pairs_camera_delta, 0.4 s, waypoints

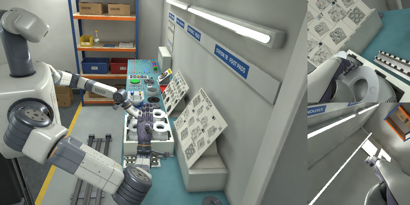R -22 43 952, 2 -84 -53, 5 -53 84, 96, tips 15 -37 106, 21 130 107, 4 131 108, -12 130 104, -30 123 86. L -107 156 1332, 0 90 43, -95 -14 28, 96, tips 10 12 122, 22 -107 124, 4 -104 125, -12 -101 122, -28 -113 96. Base. Camera 929, 4 -88 -47

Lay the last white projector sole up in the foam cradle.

R: position x=-1 y=+0 z=+0 thumb thumb_x=+0 thumb_y=+0 thumb_z=+0 index index_x=+0 index_y=+1 index_z=+0 middle middle_x=+0 middle_y=+0 middle_z=+0 little little_x=+0 little_y=+2 little_z=-2 | L: position x=+0 y=+7 z=+4 rotation rx=+0.3 ry=+0.1 rz=+0.0 grip=-8 thumb thumb_x=-2 thumb_y=-9 thumb_z=+1 index index_x=-1 index_y=+8 index_z=+3 middle middle_x=+1 middle_y=+12 middle_z=+1 ring ring_x=+0 ring_y=+6 ring_z=+1 little little_x=-1 little_y=-1 little_z=-1 | base forward=+0 left=+0 turn_left=+0.0
